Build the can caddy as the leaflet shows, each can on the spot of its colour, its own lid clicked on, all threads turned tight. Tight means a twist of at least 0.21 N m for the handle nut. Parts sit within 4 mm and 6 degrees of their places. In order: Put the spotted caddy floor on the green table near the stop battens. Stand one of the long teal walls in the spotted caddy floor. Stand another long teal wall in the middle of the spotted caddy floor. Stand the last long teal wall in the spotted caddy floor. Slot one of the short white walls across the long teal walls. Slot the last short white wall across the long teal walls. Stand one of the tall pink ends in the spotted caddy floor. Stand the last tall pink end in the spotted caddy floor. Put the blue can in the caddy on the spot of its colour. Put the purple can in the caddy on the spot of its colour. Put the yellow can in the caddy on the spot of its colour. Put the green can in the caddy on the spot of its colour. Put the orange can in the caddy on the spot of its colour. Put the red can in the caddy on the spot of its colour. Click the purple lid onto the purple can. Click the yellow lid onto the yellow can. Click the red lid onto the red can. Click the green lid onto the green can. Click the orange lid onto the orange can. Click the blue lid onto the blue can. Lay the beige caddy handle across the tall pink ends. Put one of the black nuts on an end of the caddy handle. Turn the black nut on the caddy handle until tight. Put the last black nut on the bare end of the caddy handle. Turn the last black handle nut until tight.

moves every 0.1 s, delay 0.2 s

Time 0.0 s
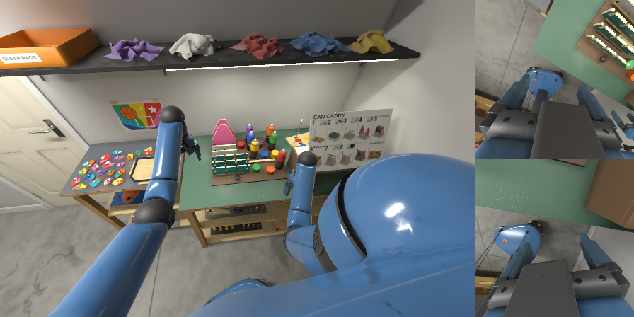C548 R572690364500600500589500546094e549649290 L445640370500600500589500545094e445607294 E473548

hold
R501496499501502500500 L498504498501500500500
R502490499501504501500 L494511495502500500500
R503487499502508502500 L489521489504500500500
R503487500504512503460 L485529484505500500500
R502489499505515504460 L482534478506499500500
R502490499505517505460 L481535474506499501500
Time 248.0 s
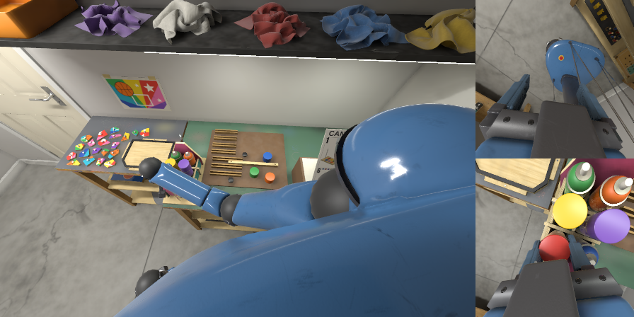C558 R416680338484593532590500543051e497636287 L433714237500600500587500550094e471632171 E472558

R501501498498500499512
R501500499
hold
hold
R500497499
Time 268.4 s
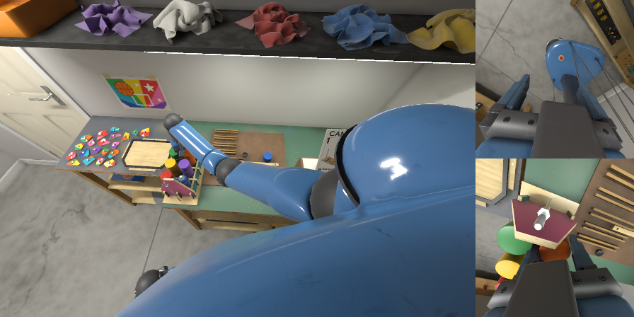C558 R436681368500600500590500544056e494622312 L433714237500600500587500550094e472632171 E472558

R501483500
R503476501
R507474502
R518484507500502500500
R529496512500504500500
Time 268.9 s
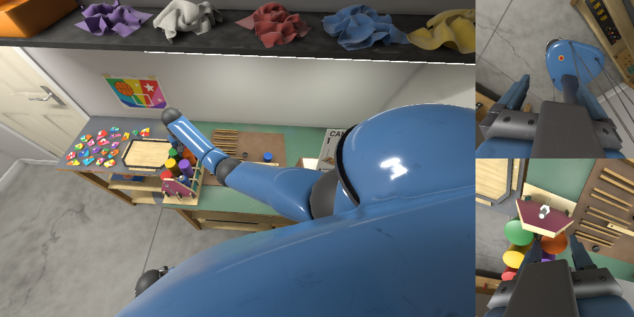C558 R437672368500600500590500544056e494622312 L434714236500600500587500550094e472632170 E472558

R536506515500505500500
R539512517500507500500
R542515517500508500500
R543515517500509500514
R544516518500509500500
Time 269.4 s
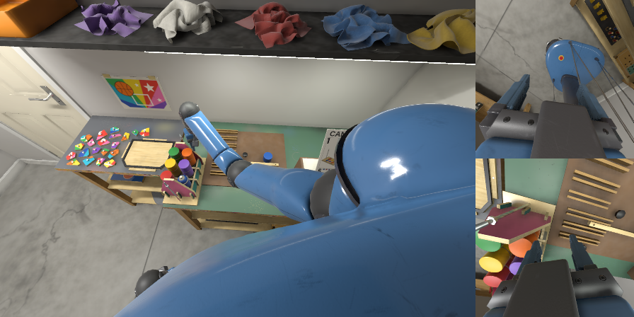C558 R458674376500600500594500533056e505628313 L433714236500600500587500550094e472632170 E472558

R544516518500509499500
R544517518500509499500
R543519518500509500500
R538522516500507500500
R530524512500505500500
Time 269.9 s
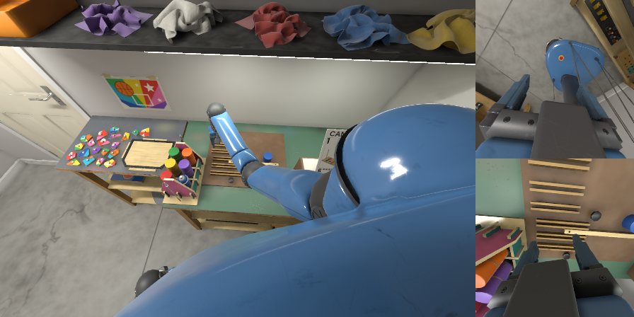C558 R480682385500600500598500518070e515632315 L434714237500600500587500550094e472632170 E472558

R518521507
R508516503501501499500
R502509501
hold
hold
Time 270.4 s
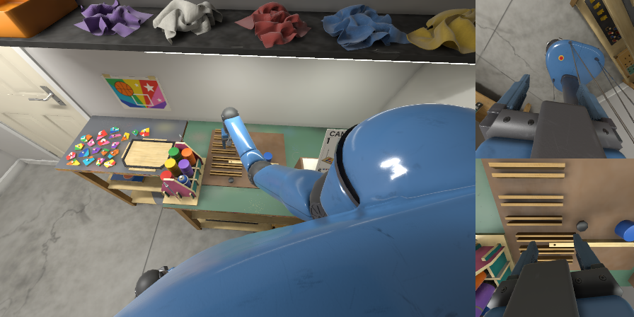C558 R492694390500600500599500511070e521633316 L433714236500600500587500550094e472632170 E472558

hold
hold
B496496500
B488488500
B480480501
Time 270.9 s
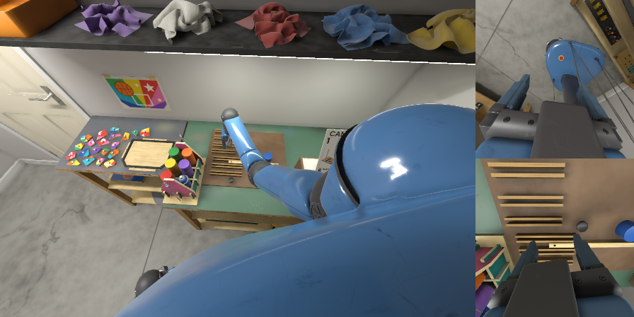C558 R492694390501600500599499511070e521633316 L434714236500600500587500550094e472632170 E472558

R505498498500500501500 B475474501
R506498498 B473472500
B474475500
B479480500
B487488500
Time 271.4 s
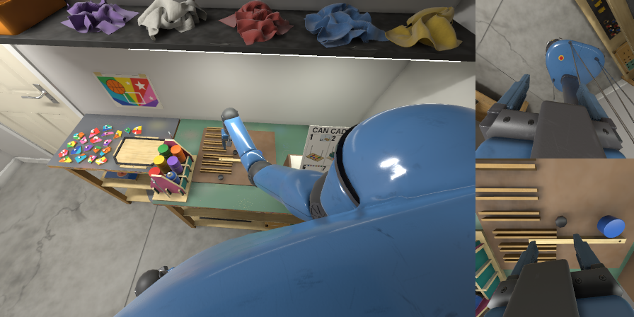C558 R491694390500600500599500511070e518633317 L433714237500600500586500550094e469632171 E472558

hold
hold
hold
hold
hold
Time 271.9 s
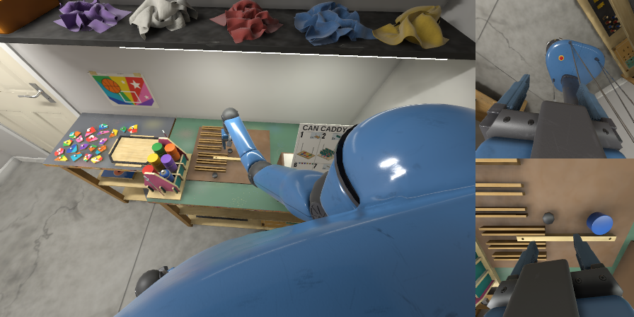C558 R492694390500600500599499511070e522633315 L434714236500600500587500550094e473632170 E472558

hold
hold
hold
hold
hold
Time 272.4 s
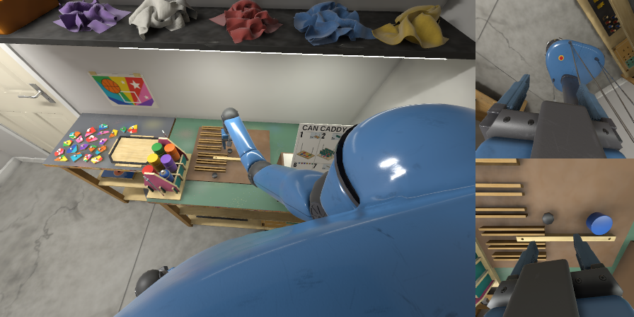C558 R491694390500600500599500511070e520633316 L433714237500600500587500550094e471632171 E472558

R507503500
R516505500500501500500
R525508501500504500500
R532511502500507500500
R537515502500508500500
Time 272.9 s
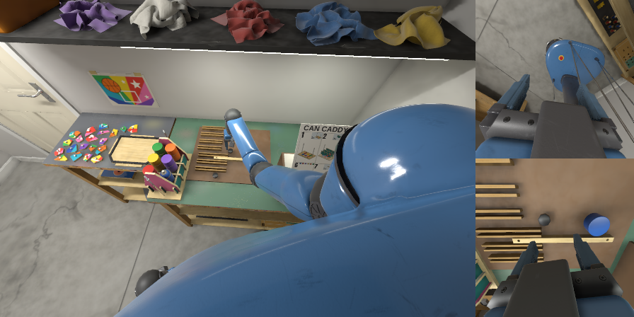C558 R496695390500600500600500510070e523633315 L434714236500600500587500550094e472632170 E472558

R539516502500508500500
R536514502500508500500
R531512502500507500500
R523508501500504500500
R515505500
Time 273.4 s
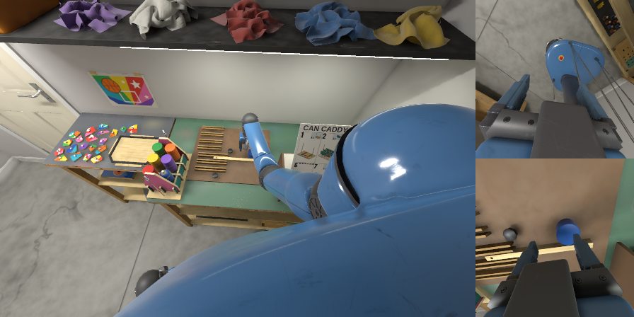C558 R518704391500600500600500493070e532636313 L434714236500600500587500550094e472632170 E472558

R508503500
hold
hold
hold
hold
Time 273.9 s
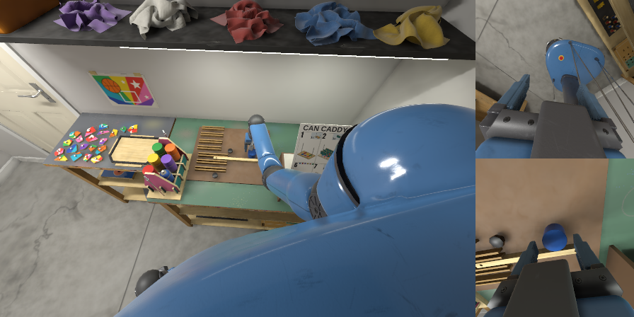C558 R522706391500600500600500492070e534637313 L433714237500600500587500550094e472632170 E472558

hold
R501499500
hold
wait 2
R500505499
R499511499
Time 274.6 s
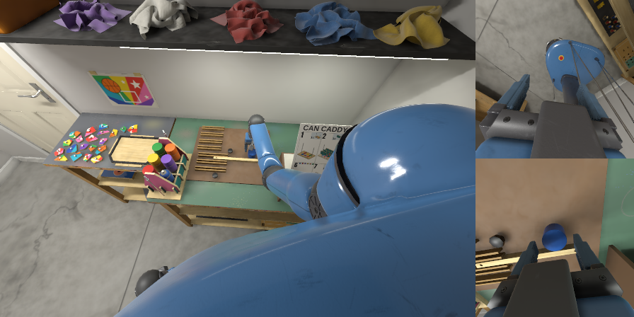C558 R522705391500600500600500492070e534637313 L433714237500600500587500550094e472632170 E472558

R499516499
R499518500
R500515500
R500511500
R500506500
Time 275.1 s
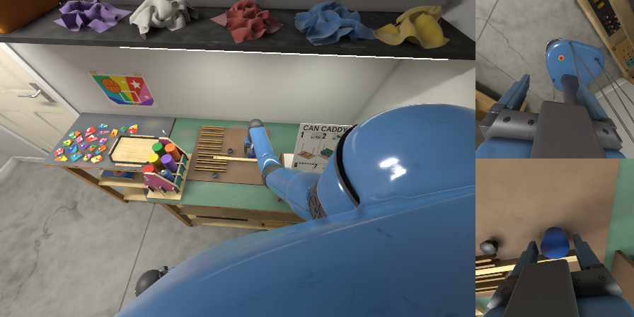C558 R522713391500600500600500492070e534636314 L433714237500600500587500550094e472632170 E472558

hold
hold
R500500500500501500476
hold
R500500500500500500500
hold
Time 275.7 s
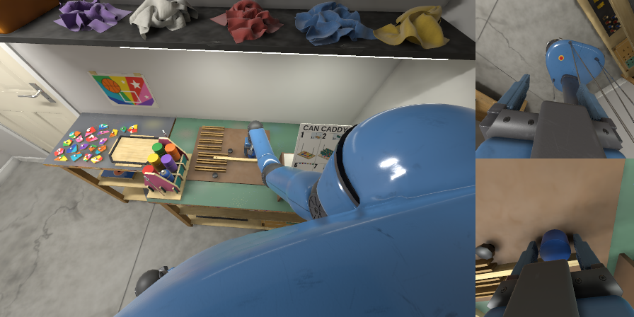C558 R522715391500600500600500491070e533635315 L433714237500600500587500550094e472632170 E472558

hold
hold
hold
R500500500500500500496
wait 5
R499490500
R496480498
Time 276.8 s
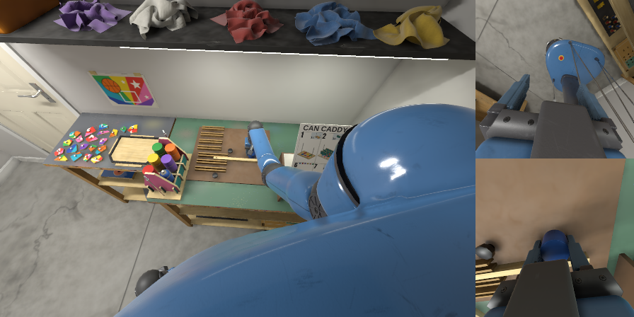C558 R522715391500600500600500492048e533635315 L433714237500600500587500550094e472632170 E472558

R486475492500501500500
R473473487500502500500
R462475483500503500500
R456478481500505500500
R455481479499506500500
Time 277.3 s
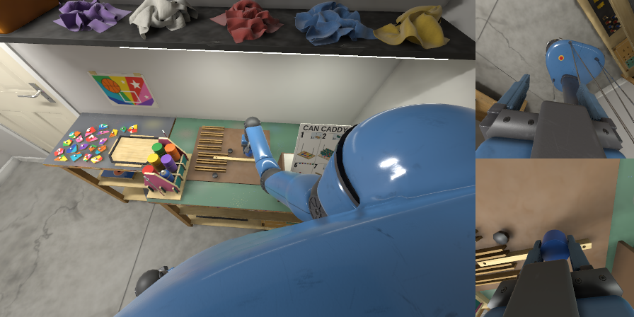C558 R513703387500600501599500489048e530639309 L433714237500600500587500550094e472632170 E472558

R454482479499507500500
R455483479499507500500
R455483479500507501500
R454482480500507501500
R454482480500507500500
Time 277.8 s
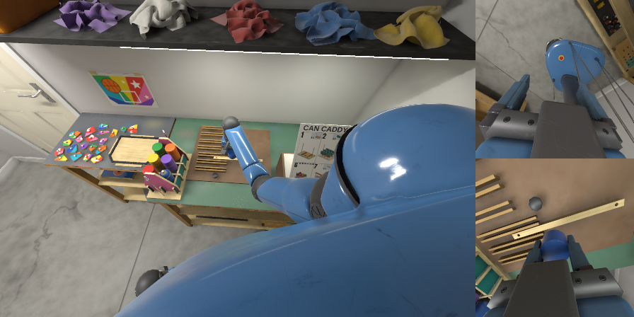C558 R488693376501600500597499477048e521639304 L433714236500600500587500550094e472632170 E472558

R454481479500507500500
R455481479499507500500
R455482480499507501500
R454482480500507501500
R454482479500507500500
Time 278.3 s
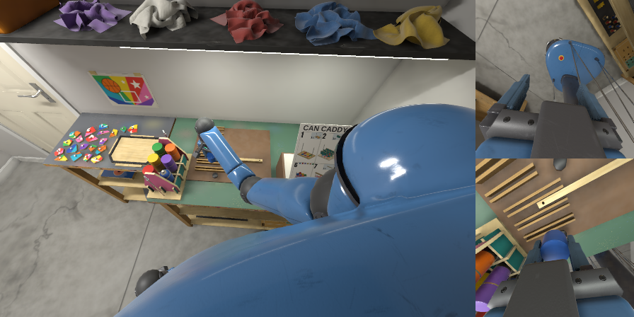C558 R464684366501600500594499465048e512637303 L434714237500600500587500550094e472632170 E472558

R455482479500507500500
R455482479500507500500
R454481480500507501500
R454481480500507501500
R455484480500506500500
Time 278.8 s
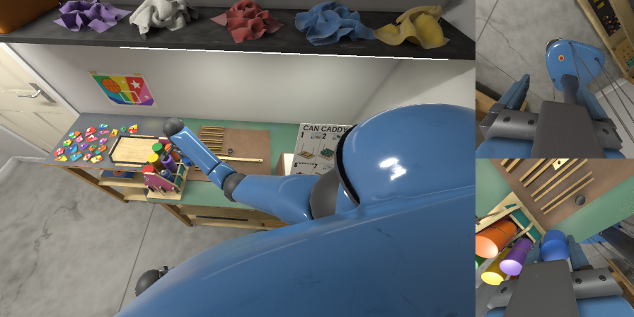C558 R439674354501600500588499452048e498630303 L433714237500600500587500550094e472632170 E472558

R458490481500504500500
R464497483500502501500
R477506489500501501500
R489511495
R497508499
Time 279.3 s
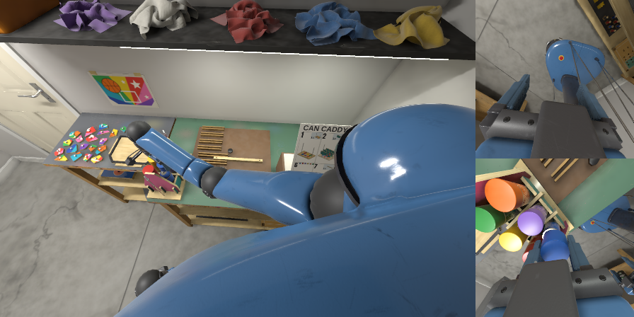C558 R413668343500600500583500444048e481617302 L434714237500600500587500550094e472632170 E472558

hold
hold
R500500500
hold
hold
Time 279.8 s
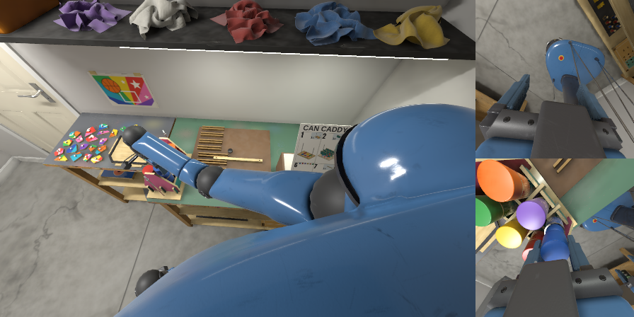C558 R412671342500600500583500444048e480617302 L433714236500600500587500550094e472632170 E472558

R500502500
R500504500
R500505500
R500505500
R500505500
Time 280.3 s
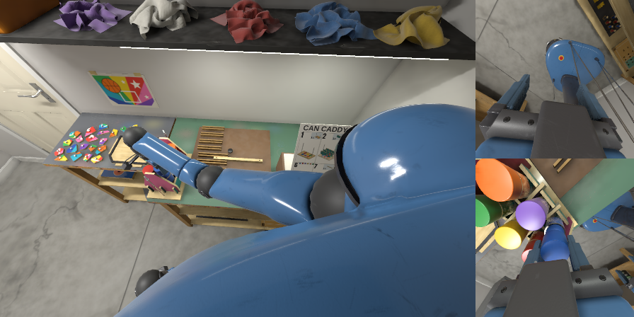C558 R412672342500600500583500444048e480617302 L433714237500600500587500550094e472632170 E472558

R500506500
R500506500
R500505500
R500505500
R500505500
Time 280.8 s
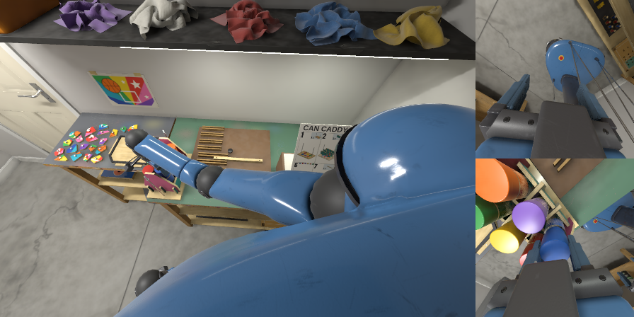C558 R412675343500600500583500444050e480617302 L434714237500600500587500550094e472632170 E472558

R500505500
R500505500
R500505500
R501505499
R501505499
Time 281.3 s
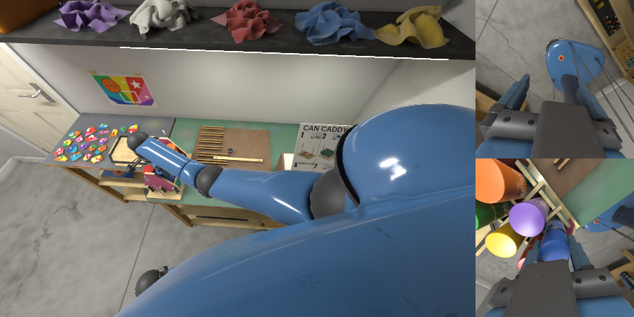C558 R411678343500600500583500444051e480617302 L434714237500600500587500550094e472632170 E472558

R500506500
R499505500
R500505500
R501507500
R500509500
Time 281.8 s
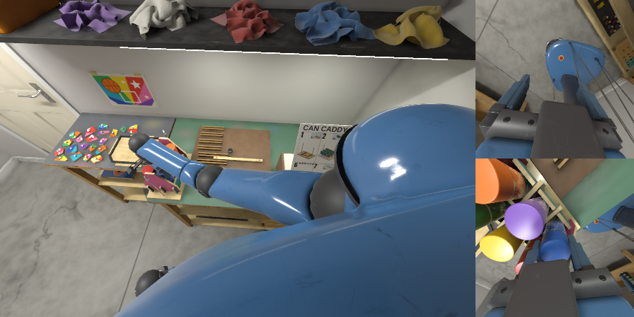C558 R411681343500600500583500444051e480617302 L433714237500600500587500550094e472632170 E472558

R500512500
R500513501
hold
R498502502
R499502501
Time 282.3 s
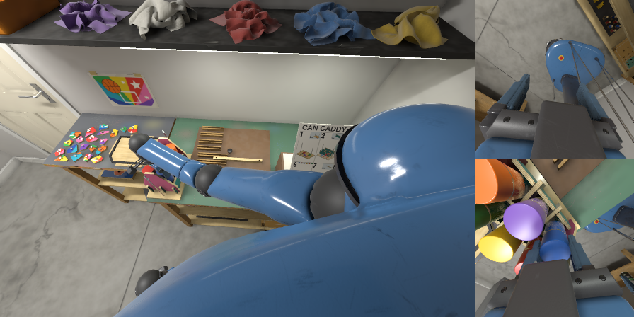C558 R410681343500600500583500444051e478616304 L433714237500600500587500550094e471632171 E472558

hold
hold
hold
hold
hold
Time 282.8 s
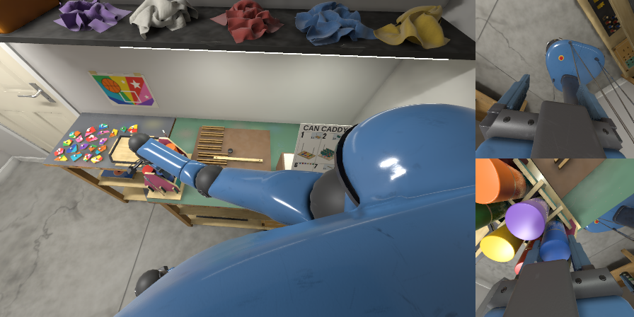C558 R411681343500600500583500444051e480616302 L433714237500600500587500550094e472632170 E472558

R501502500
R501502499500500499510
R501502499500500499505
hold
hold
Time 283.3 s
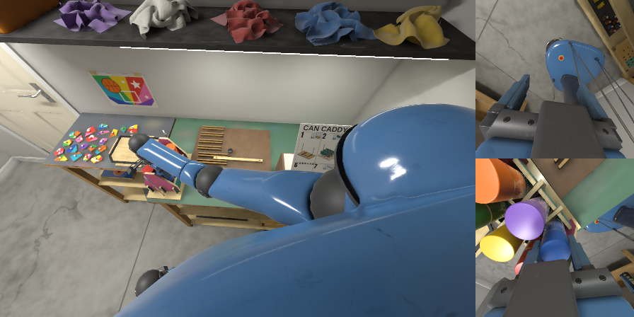C558 R411681343500600500583500444051e480616302 L433714237500600500587500550094e472632170 E472558

R501501500
R500493500
R500484500
R501475500
R504471501
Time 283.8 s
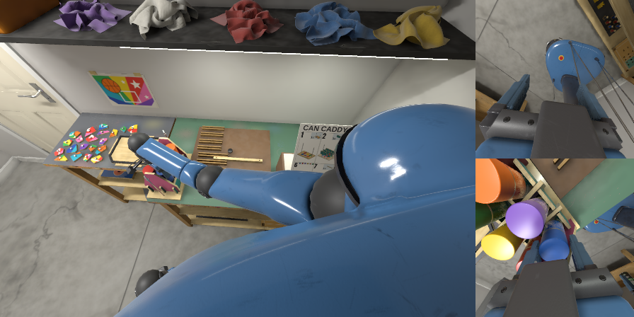C558 R411679342500600500583500444056e480617302 L434714236500600500587500550094e472632170 E472558

R515473505500497500500
R527479509499493500480
R535491512499488500500
R538502514500484500500
R536507513500482500500
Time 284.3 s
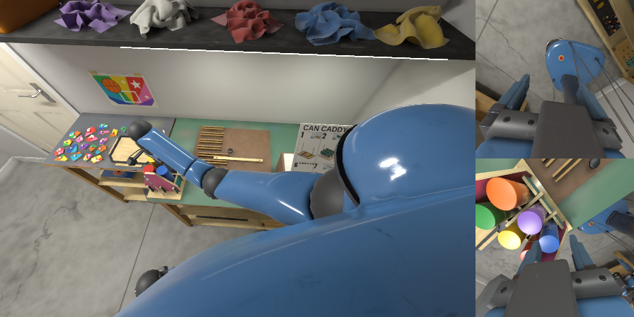C558 R420665345500600500587500450054e484620303 L434714237500600500587500550094e472632171 E472558

R531508511500482499500
R529510510500483499500
R528511509500483500500
R528511510500482500500
R528511510500482499500
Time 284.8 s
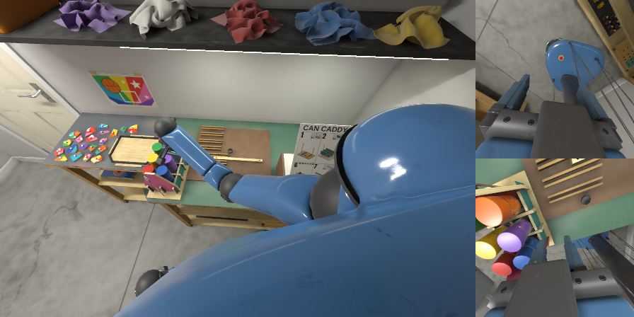C558 R438670352500600500598500482036e497630302 L434714237500600500587500550094e472632170 E472558

R528511510500482499500
R528511510500482500500
R528511509500482500500
R528511509500482500500
R528511510500483500500
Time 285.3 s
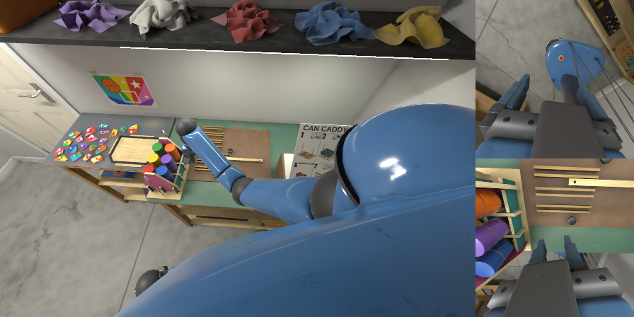C558 R455677357500600500598500521036e508637301 L433714236500600500587500550094e472632170 E472558

R528511510500483499500
R528511510500482499500
R528511510500482500500
R528511510500482500500
R528511509500482500500
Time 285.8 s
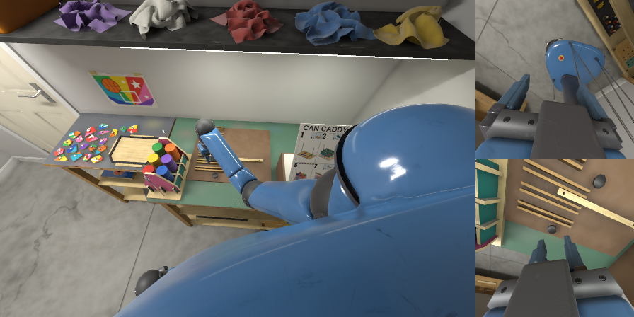C558 R471683363500600500585500552036e517640300 L434714237500600500587500550094e472632170 E472558

R528510509500482500500
R528511510500482500500
R528511510500483500500
R528511510500483499500
R528511510500482499500
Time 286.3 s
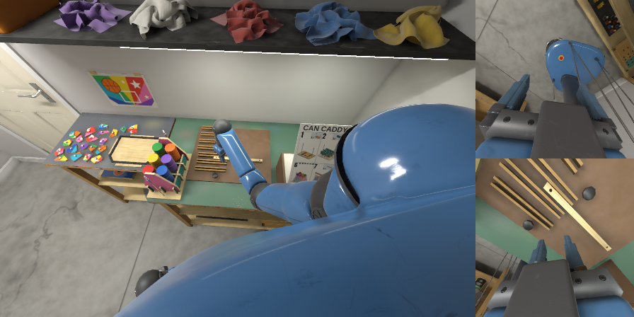C558 R485689368500600500565500576036e523642299 L433714237500600500587500550094e472632170 E472558

R528510510500482500500
R528510509500482500500
R529511510500482500500
R531513511501482500500
R533516511501483500500
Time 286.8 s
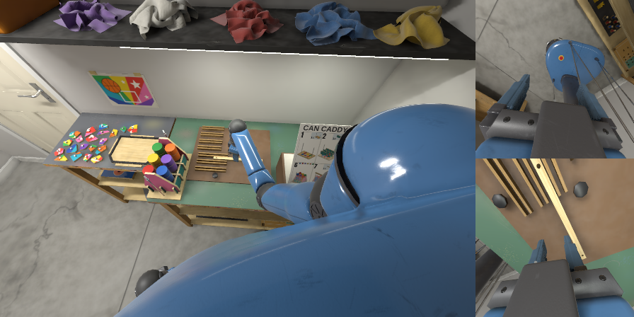C558 R501695373500600499535501594036e528643299 L433714237500600500587500550094e472632170 E472558

R533521511500486500500
R529524510500490500500
R518522507500495499500
R508517503500498499500
R503509501
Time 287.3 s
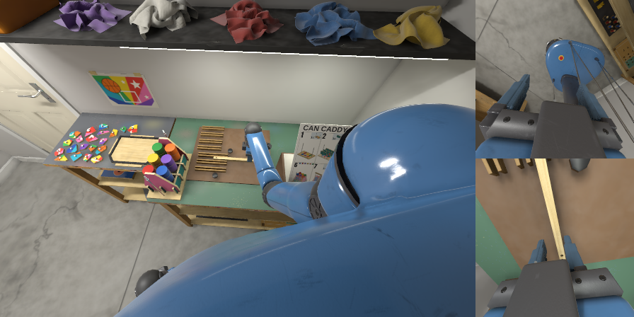C558 R518706379500600499510501600036e534643301 L433714237500600500587500550094e472632170 E472558

R500502500501500500500
hold
hold
R498506501
R496513501500499500500
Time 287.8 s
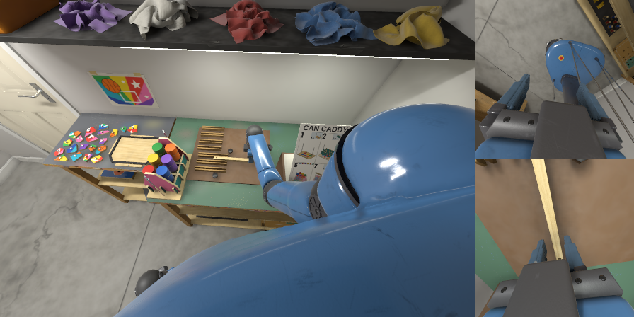C558 R519709379500600500509500600036e534643301 L434714237500600500587500550094e472632170 E472558

R496515501
R498514500
R500508500
hold
hold
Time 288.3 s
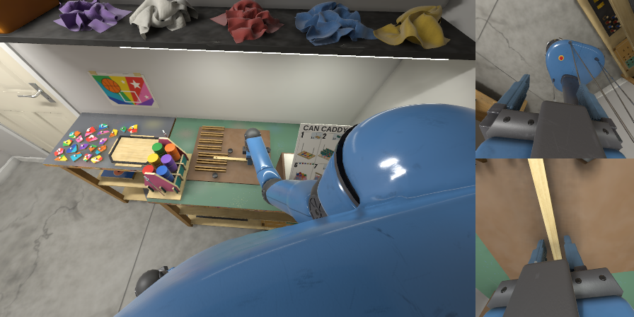C558 R518716379501600500508500600036e533642303 L434714236500600500587500550094e472632170 E472558

R500500500500500501464
hold
R500500500
hold
hold
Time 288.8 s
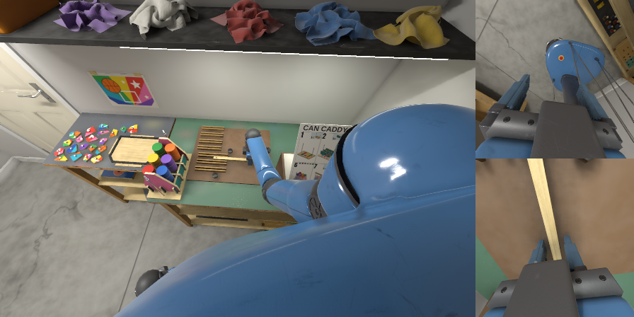C558 R518716380500600500508500600032e534642303 L433714237500600500587500550094e472632170 E472558

hold
hold
hold
R499491499
R497481499
R488474496500502500500
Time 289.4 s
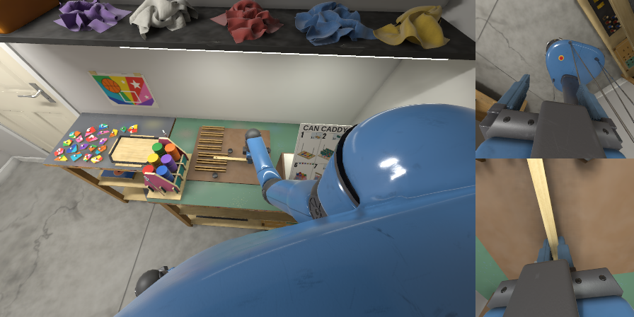C558 R518716380500600500508500600015e534642303 L433714237500600500587500550094e472632170 E472558

R477470491500505500500
R466471488500509500500
R459474486500512500500
R458477486500515500500
R460479486499517500500
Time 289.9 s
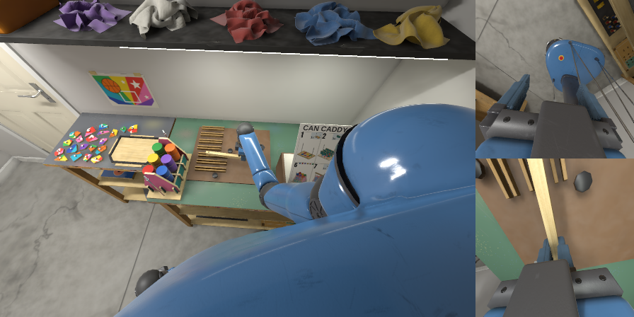C558 R506701376500600501518499598015e531643300 L433714237500600500587500550094e472632170 E472558

R461479487499518501500
R461479487500518501500
R461479487500518501500
R461480487500518500500
R461479487500518500500
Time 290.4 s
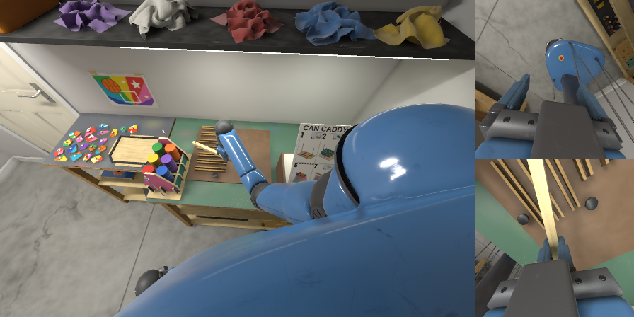C558 R483689368500600500550500587015e523642299 L433714236500600500587500550094e472632170 E472558

R461479486500518501500
R461479487500518501500
R461480487500518500500
R461479487500518500500
R462479487500518501500
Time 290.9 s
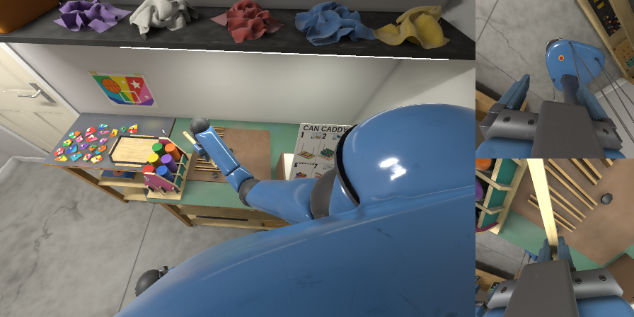C558 R461678361500600500577499564015e513638301 L434714237500600500587500550094e472632170 E472558

R461479487500518501500
R461480486500518501500
R461479486500518500500
R462479487500518500500
R462479487500518501500
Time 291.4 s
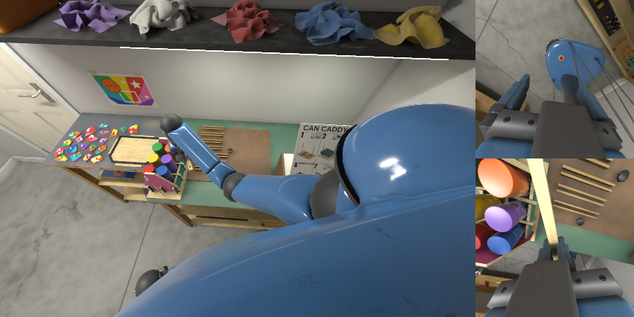C558 R437665353501600500595500531015e496629304 L433714237500600500587500550094e472632170 E472558

R461479487500517501500
R459478486500516500500
R457479485500515500500
R459485486501511501500
R465492488501506501500
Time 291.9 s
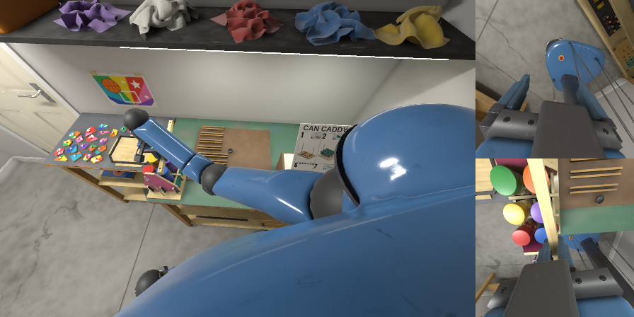C558 R417655346501600500600499501015e483618304 L433714236500600500587500550094e472632170 E472558

R477502492500503501500
R489510496
R497509499
hold
hold
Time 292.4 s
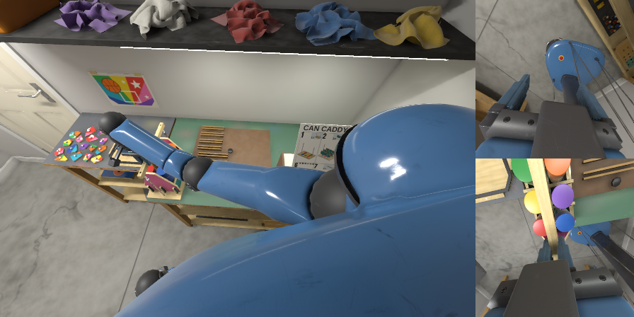C558 R403655341500600500600500492015e473607304 L434714237500600500587500550094e472632170 E472558

hold
R500502500
R499505501
R500506501
R500505500
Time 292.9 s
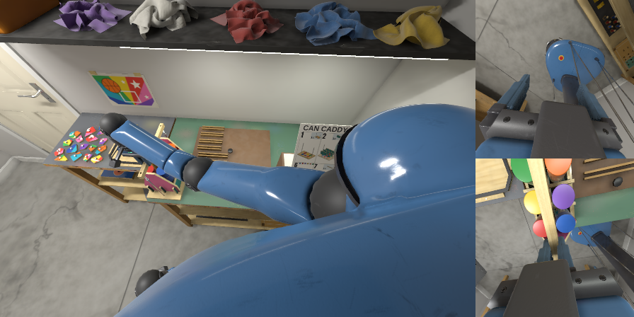C558 R403656341500600500600500492015e473607304 L434714237500600500587500550094e472632170 E472558

R500505500
R500505500
R501503500
hold
hold
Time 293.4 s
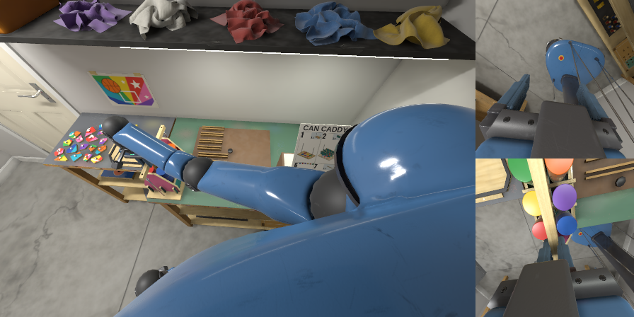C558 R403659342500600500600500492015e473607304 L433714237500600500587500550094e472632170 E472558

R500505500
R500511500
R500512500
R500509500
R500506500
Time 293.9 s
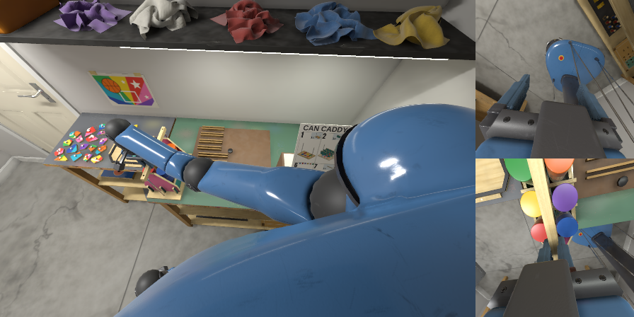C558 R403663342500600500600500492015e473607303 L433714237500600500587500550094e472632170 E472558

R500504500500500500513
R500503500
hold
hold
hold
